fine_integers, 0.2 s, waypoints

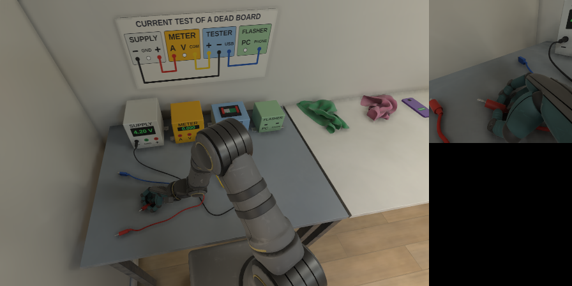R 362 324 0, -42 64 -64, 84 54 0, 1, tips 14 28 89, 18 47 90, 6 36 58. Base. Camera 16 145 700, 64 -12 -75, -18 -98 0
36173,32404,40,-11126,-20399,-5139,85,1422,2837,8912,1796,4735,9047,565,3628,5812,0,0,0

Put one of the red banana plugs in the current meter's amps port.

36242,32364,780,-11126,-20393,-5148,0,1722,4337,8112,1897,3335,8147,565,3628,5512,-1,-1,0
